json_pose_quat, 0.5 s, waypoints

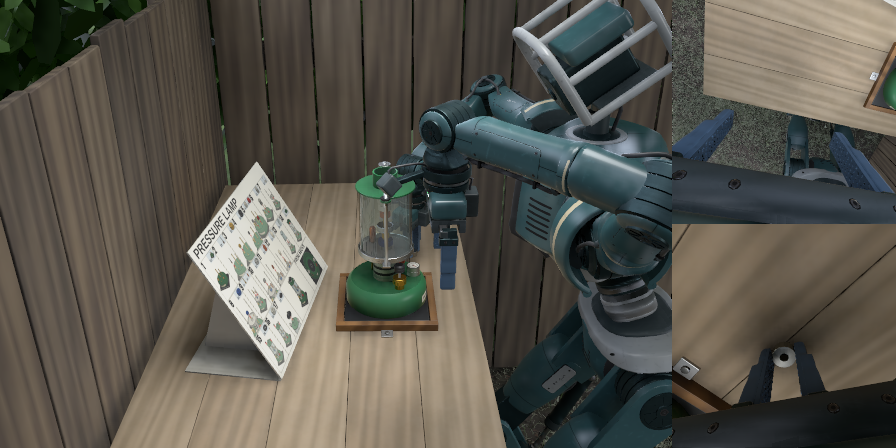R 329 -333 16, 0 -1 -100, -52 -85 1, 25. L 314 273 332, 0 0 -100, 0 -100 0, 110. Base. Camera 413 1234 881, 5 -89 -45, -100 -4 -4
{"right": {"position": [0.329, -0.333, 0.016], "rotation": [0.003, 0.963, -0.270, 0.001], "gripper": 0.025}, "left": {"position": [0.314, 0.273, 0.332], "rotation": [0.000, 1.000, 0.000, 0.000], "gripper": 0.110}, "base": [0.000, 0.000, 0.000]}

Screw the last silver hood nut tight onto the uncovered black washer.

{"right": {"position": [0.329, -0.332, 0.086], "rotation": [0.003, 0.963, -0.268, 0.002], "gripper": 0.013}}
